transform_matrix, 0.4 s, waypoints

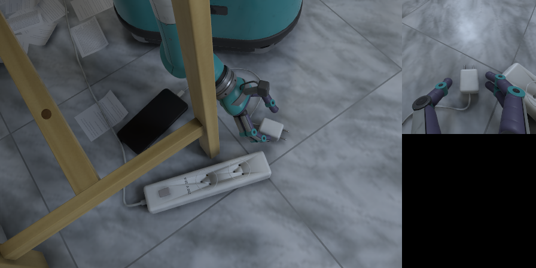R 399 175 41, 15 70 -70, 98 -21 0, 55, tips 0 -36 123, 10 34 123, -10 34 123. Camera 722 144 688, -39 -14 -91, -18 98 -7
matrix: 0.142 0.978 0.151 0.399 0.683 -0.208 0.700 0.175 0.716 0.004 -0.698 0.041; gripper: 0.055; thumb: 0.000 -0.036 0.123; index: 0.010 0.034 0.123; middle: -0.010 0.034 0.123

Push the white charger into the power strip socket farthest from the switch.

matrix: 0.142 0.978 0.153 0.399 0.684 -0.209 0.699 0.177 0.715 0.005 -0.699 0.021; gripper: 0.048; thumb: 0.000 -0.032 0.123; index: 0.010 0.031 0.123; middle: -0.010 0.030 0.123
